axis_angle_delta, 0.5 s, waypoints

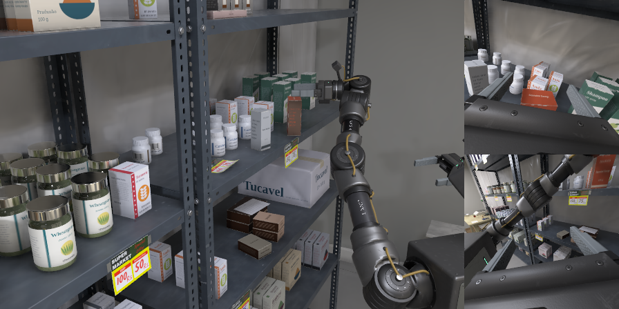R 372 -53 326, 8 99 -7, 98 -7 16, 110. L 689 262 545, 44 90 -3, 90 -44 0, 108. Camera -750 855 838, 92 -23 -32, -25 -97 -1

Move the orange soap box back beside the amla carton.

right position: 0.0 0.0 0.0
left position: 0.9 1.0 -5.7; rotation: -0.31 0.22 0.93 1.4
